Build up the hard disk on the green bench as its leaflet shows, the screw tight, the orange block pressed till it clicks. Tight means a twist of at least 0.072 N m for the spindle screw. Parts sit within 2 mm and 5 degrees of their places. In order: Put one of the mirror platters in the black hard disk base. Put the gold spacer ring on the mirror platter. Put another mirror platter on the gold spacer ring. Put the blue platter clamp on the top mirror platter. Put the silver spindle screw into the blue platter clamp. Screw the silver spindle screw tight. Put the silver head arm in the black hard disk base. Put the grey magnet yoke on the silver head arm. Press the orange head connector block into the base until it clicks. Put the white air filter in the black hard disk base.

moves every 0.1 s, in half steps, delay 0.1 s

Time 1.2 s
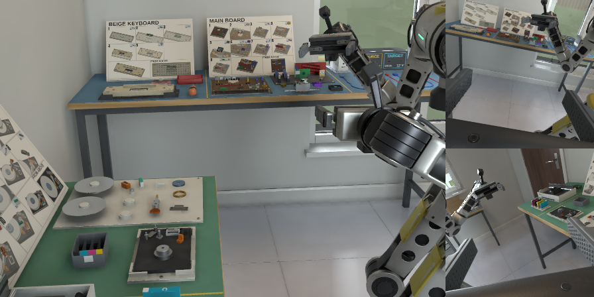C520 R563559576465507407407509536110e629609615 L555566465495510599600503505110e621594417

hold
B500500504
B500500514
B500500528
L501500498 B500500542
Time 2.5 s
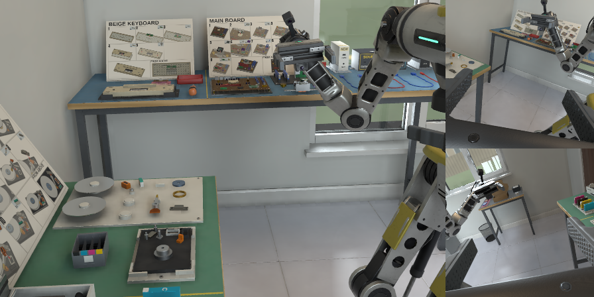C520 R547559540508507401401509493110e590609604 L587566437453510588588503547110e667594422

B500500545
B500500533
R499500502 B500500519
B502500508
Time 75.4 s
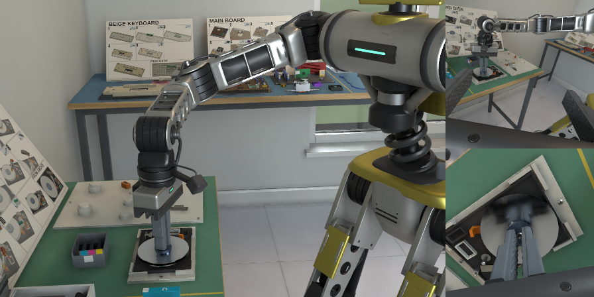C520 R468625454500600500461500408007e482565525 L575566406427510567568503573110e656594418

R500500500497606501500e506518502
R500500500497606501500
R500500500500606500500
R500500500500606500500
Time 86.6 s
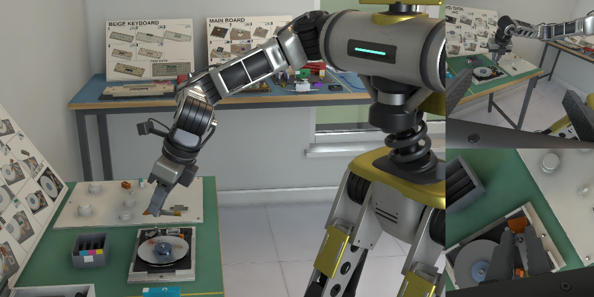C520 R462617474460591512529500596015e483575540 L575566406427510567568503573110e656594418

R505520487500526500500e498488469
R503530493500518500500e500492480
R502524496500510500500e500498489
hold
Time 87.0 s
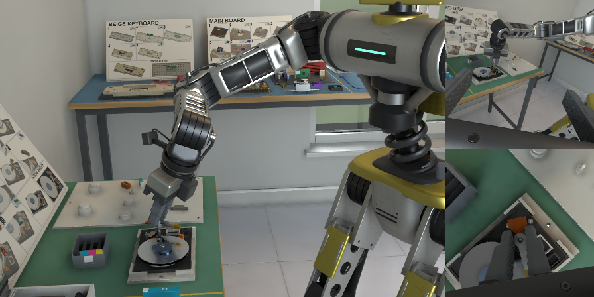C520 R463622471463591520546500589015e483572533 L575566406427510567568503573110e656594418

hold
hold
R500506500
R500512500e497494501
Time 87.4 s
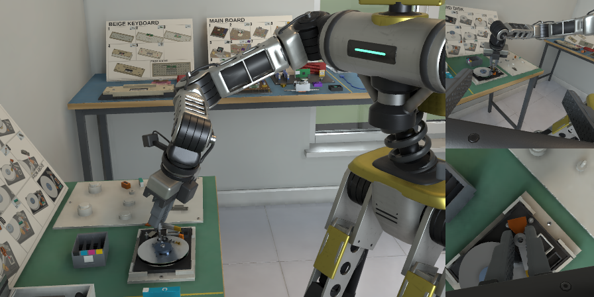C520 R463622471463591520546500589015e483573532 L575566406427510567568503573110e656594418

R502516501500502500500e497492501
R499514502e497494501
R500518500
R500516500
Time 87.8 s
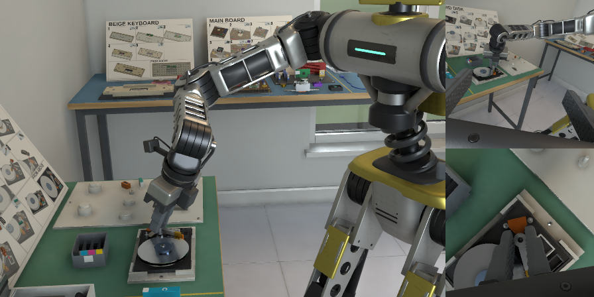C520 R463626471463591520547500588015e483572532 L575566406427510567568503573110e655594418

R502510501
hold
hold
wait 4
R500502500500500500510
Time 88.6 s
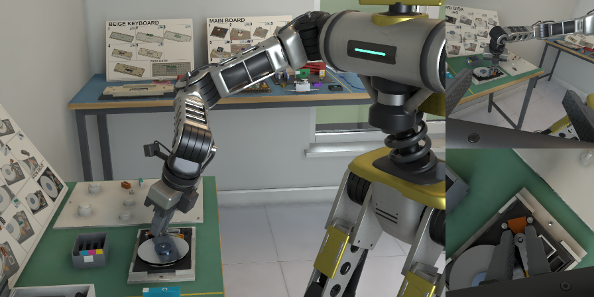C520 R464627471463591520547500588015e483572532 L575566406427510567568503573110e655594418

R500502500500500500506
hold
R500500500
R500486500
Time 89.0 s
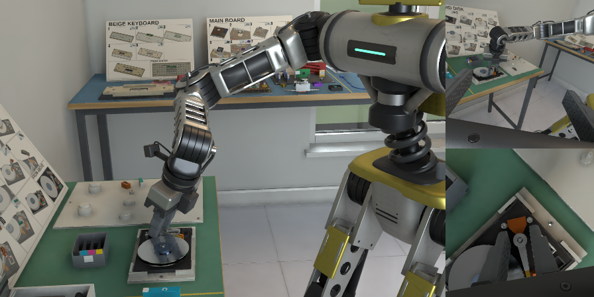C520 R464628471463591520547500588025e483572532 L575566406427510567568503573110e655594418

R499462502500498500500
R499452506500490500500
R501462513500476500500
R502476516500466500500
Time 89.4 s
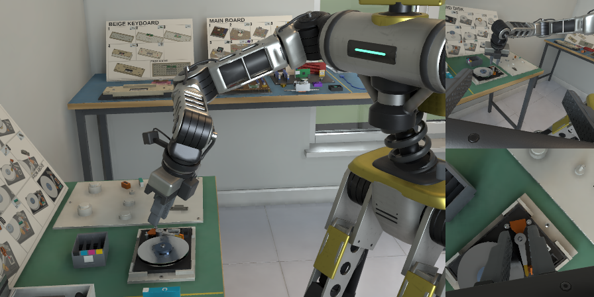C520 R464620472461591518542500591021e482570534 L575566406427510567568503573110e655594418

R501486518501464498500
R501494518501464498500
R502498520500462500500
R503500519500462500505
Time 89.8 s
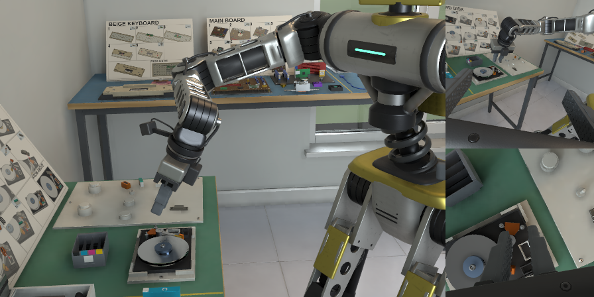C520 R464617476459591507516500599021e480567543 L575566406427510567568503573110e655594418

R503500519500464500500
R503500519501464498504
R503500519501464498500
R503500519500464500504
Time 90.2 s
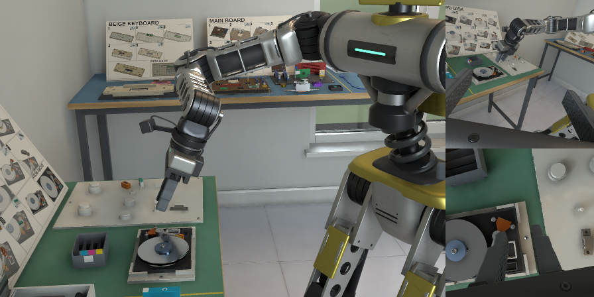C520 R465617481459591494484499599029e481564556 L575566406427510567568503573110e655594418

R505500519500464500500
R505500519500464500504
R505500519500464500500e510482548
R505500519501462498504e511480546
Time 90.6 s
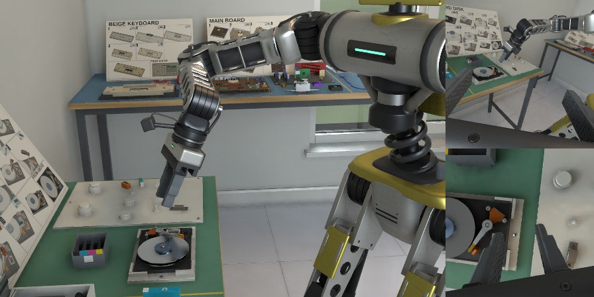C520 R466617485461591484461499592037e482562564 L575566406427510567568503573110e655594418

R503500519501462498500e513482547
R505502519500464500503e514484543
R505500519500464500500
R507500520500464500504
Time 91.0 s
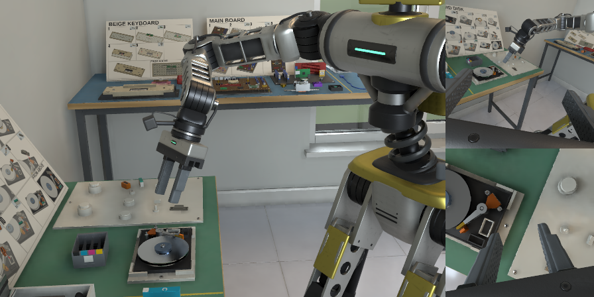C520 R467618489469591473434499575044e486558576 L575566406427510567568503573110e655594418

R505500519500464500500
R505500519501464498504
R505500519501462498500
R506500522500462500500
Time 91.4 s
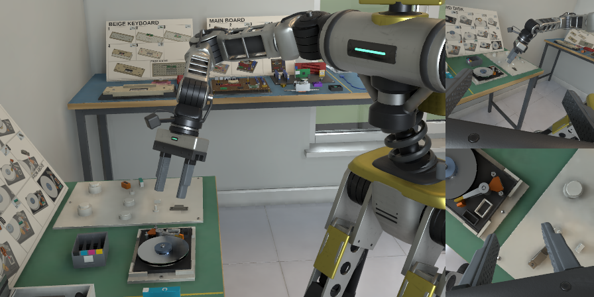C520 R468617493476591467418499557052e488556581 L575566406427510567568503573110e656594418

R506500522500464500500
R507502520500464500500
R507502520500462500500
R508504523500462500500
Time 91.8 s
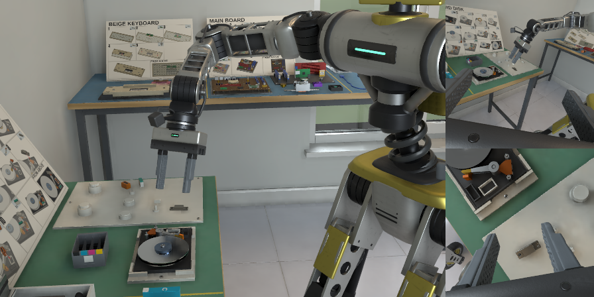C520 R469618498486591461405499532052e492553587 L575566406427510567568503573110e656594418

R508508523501464498500
R506520518501470498500
R503536512500478500500
R503534508500488500500
